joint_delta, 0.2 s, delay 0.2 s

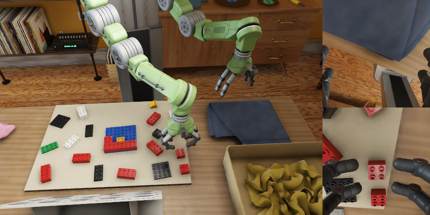R joints -25 38 15 45 139 120 79, 596 39 60, 0 0 -100, 9 100 0, 42, tips 18 -29 131, 18 29 131, -18 28 130, -18 -28 131. L joints 21 -30 85 59 117 152 -162, 427 328 143, 0 -1 -100, 20 -98 0, 126, tips 18 74 147, 18 -74 147, -18 -74 147, -18 74 147. Torso joints 729. Base. Camera 1138 -145 824, -69 15 -71, 24 97 -2

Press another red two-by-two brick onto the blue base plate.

R500520453478540427540501t500500501i500500500m500501501r500500500 B500500500
